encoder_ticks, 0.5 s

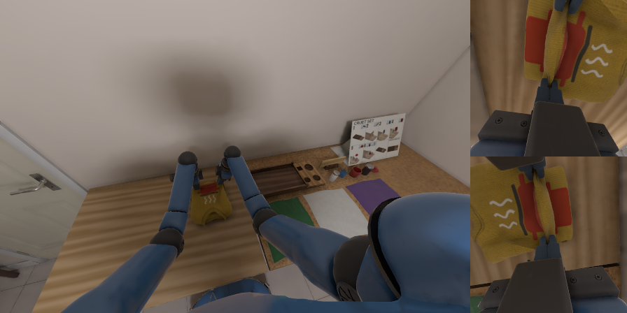R joints -9 29 78 18 -101 -77, 611 -68 103, 5 31 -95, 100 -1 5, 4. L joints -17 33 73 -1 -104 -74, 612 58 103, 5 0 -100, -100 1 -5, 6. Torso joints 787. Base. Camera 108 -20 819, 67 -18 -72, -26 -97 0
1950,2381,2933,2250,904,1173,4,1857,2424,2883,2040,868,1204,6,787,0,0,2048

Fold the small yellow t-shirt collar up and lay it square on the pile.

1957,2459,2755,2252,957,1148,1,1871,2506,2692,2054,933,1194,4,787,0,0,2048
